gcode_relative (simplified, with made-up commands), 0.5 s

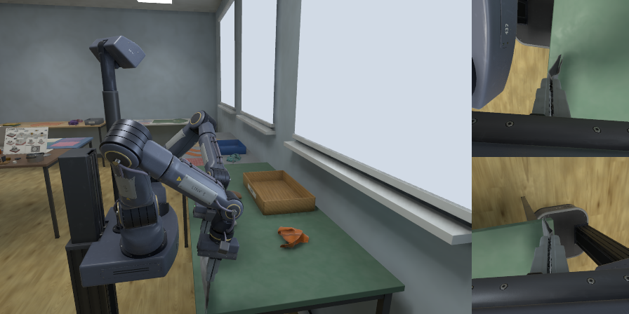R 269 -379 145, -25 0 -97, -97 1 25, 2. L 271 -142 146, -25 0 -97, 97 0 -25, 2. Base. Camera 198 -1098 688, 19 95 -25, 98 -20 0

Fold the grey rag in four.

T1 G91 G1 X0.0 Y0.0 Z0.0 A0.0 B0.0 C0.0 S0.0
T2 G91 G1 X0.0 Y0.0 Z0.0 A0.0 B0.0 C0.0 S0.0
